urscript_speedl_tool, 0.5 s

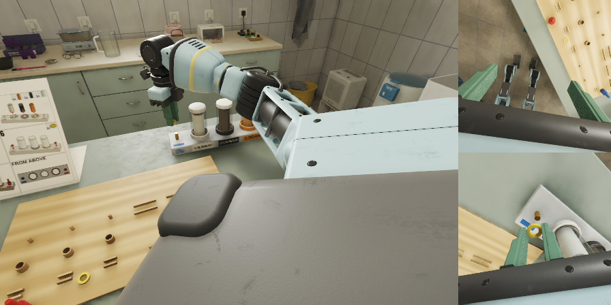R -182 385 626, 2 100 -1, 37 0 93, 22. L -299 183 60, 0 100 0, 34 0 94, 110. Base. Head -70 40. Camera 501, 0 64 77, 100 0 0

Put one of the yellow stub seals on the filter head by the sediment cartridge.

speedl(in_tool([0.021, 0.008, 0.051, 0.00, 0.01, -0.09]), a=5) # right
rq_move(212) # right
speedl(in_tool([0.000, 0.000, 0.000, 0.00, 0.00, 0.00]), a=5) # left
rq_move(0) # left
set_base([0.000, 0.000, 0.000])
set_head([0.00, 0.00])
